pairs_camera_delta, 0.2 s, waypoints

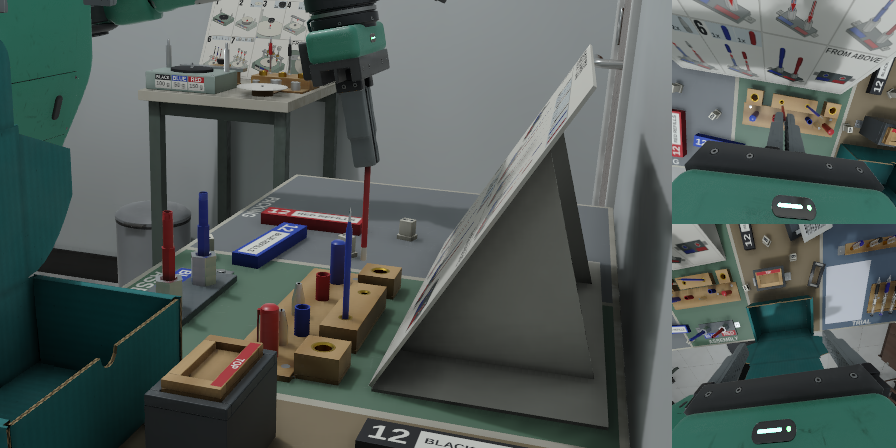R -171 -141 509, -4 96 29, -24 27 -93, 110. L 29 -69 825, 16 96 22, -28 26 -92, 4. Camera 1156, 4 -96 -28

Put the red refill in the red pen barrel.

R: position x=+0 y=+0 z=+0 rotation rx=-0.1 ry=+0.0 rz=-0.1 | L: position x=-24 y=-33 z=-13 grip=-4
